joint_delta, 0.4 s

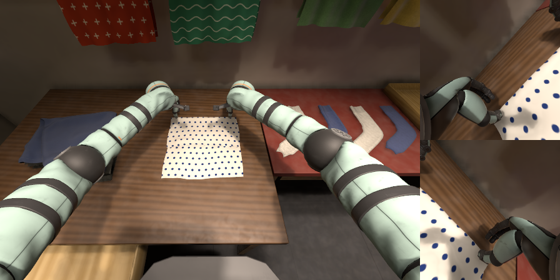R joints 75 20 -58 46 54 -62 65, 708 -84 797, 3 0 -100, 100 0 3, 25, tips 13 23 104, 18 59 105, 4 62 105. L joints 66 23 -39 53 46 -67 55, 708 141 798, 3 0 -100, -100 0 -3, 25, tips 13 -22 104, 18 -59 105, 4 -62 105. Torso joints 211. Base. Head 0 43. Camera 162 0 1325, 61 0 -80, 0 -100 0

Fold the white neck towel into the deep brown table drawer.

R502462498417502546454510t500493501i500503500m500502500 L507475492432494540470510t500507501i500496501m500498501 B500500500 E500500
